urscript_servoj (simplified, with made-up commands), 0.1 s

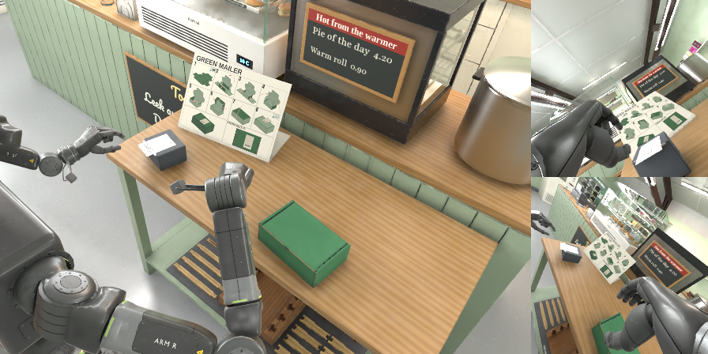R joints 67 64 -34 120 82 -74 15, 448 -223 1134, 21 15 -97, 79 56 26, 62, tips 15 8 124, 21 85 125, 4 85 125, -13 85 122, -27 88 109. L joints 46 79 -83 109 -81 -48 153, 500 340 948, 86 -20 -47, -46 11 -88, 16, tips 15 -25 125, 15 -68 125, 6 -44 74, -10 -40 66, -22 -39 60. Torso joints 297. Base. Camera -77 -725 1896, 57 43 -70, 64 -77 5
right: servoj([1.1625, 1.1109, -0.5933, 2.1000, 1.4373, -1.2846, 0.2697])
right: rq_move(90)
right: set_thumb([0.015, 0.008, 0.124])
right: set_index([0.021, 0.085, 0.125])
right: set_middle([0.004, 0.085, 0.125])
right: set_ring([-0.013, 0.085, 0.122])
right: set_little([-0.027, 0.088, 0.109])
left: servoj([0.7989, 1.3798, -1.4553, 1.9108, -1.4193, -0.8330, 2.6672])
left: rq_move(213)
left: set_thumb([0.015, -0.025, 0.125])
left: set_index([0.015, -0.068, 0.125])
left: set_middle([0.006, -0.044, 0.074])
left: set_ring([-0.010, -0.040, 0.066])
left: set_little([-0.022, -0.039, 0.060])
set_torso([0.297])
set_base([0.000, 0.000, 0.0000])

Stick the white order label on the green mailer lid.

right: rq_move(89)
right: set_index([0.021, 0.084, 0.125])
right: set_little([-0.027, 0.087, 0.109])
left: servoj([0.7545, 1.2550, -1.4607, 1.7551, -1.4964, -0.8679, 2.7233])
left: rq_move(212)
left: set_index([0.015, -0.068, 0.126])
left: set_ring([-0.010, -0.040, 0.067])
left: set_little([-0.021, -0.039, 0.060])
set_base([0.000, 0.000, 0.0001])
